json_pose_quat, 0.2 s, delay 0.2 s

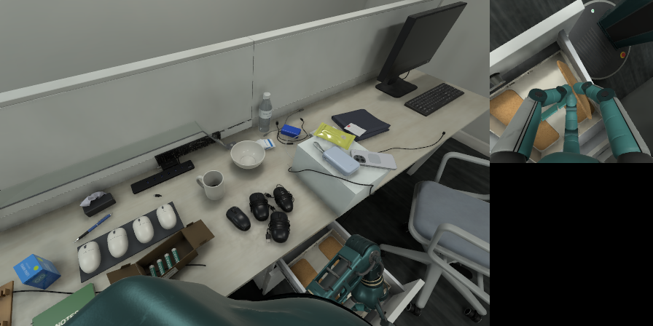R 362 -125 690, -35 0 -94, -24 97 9, 1, tips 0 -7 152, 11 6 153, -6 3 152. Base. Head 41 49. Camera 89 51 1471, 49 43 -76, 66 -75 0
{"arm": {"position": [0.362, -0.125, 0.690], "rotation": [0.174, 0.127, -0.976, -0.023], "gripper": 0.001, "thumb": [0.000, -0.007, 0.152], "index": [0.011, 0.006, 0.153], "middle": [-0.006, 0.003, 0.152]}, "base": [0.000, 0.000, 0.000], "head": [0.718, 0.858]}

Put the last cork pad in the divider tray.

{"arm": {"position": [0.362, -0.125, 0.682], "rotation": [0.220, 0.138, -0.960, 0.108], "gripper": 0.000, "thumb": [0.000, 0.002, 0.147], "index": [-0.006, -0.003, 0.143], "middle": [0.006, -0.004, 0.144]}, "base": [0.000, 0.000, -0.001]}
